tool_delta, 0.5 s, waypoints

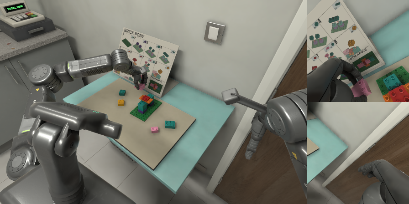R 257 386 268, 0 100 0, 53 0 85, 96, tips 15 -12 123, 21 106 124, 4 106 125, -13 107 122, -28 104 102. L -74 568 723, 0 100 0, -53 0 -85, 26, tips 14 -25 124, 24 -66 125, 6 -66 125, -10 -42 56, -22 -42 51. Base. Camera 681, -1 69 72, 100 1 0

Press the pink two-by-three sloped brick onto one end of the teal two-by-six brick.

R500500500499499500500 L515502492500500545486t503473492i497514495m500514494r500500500l501500501 B499501500
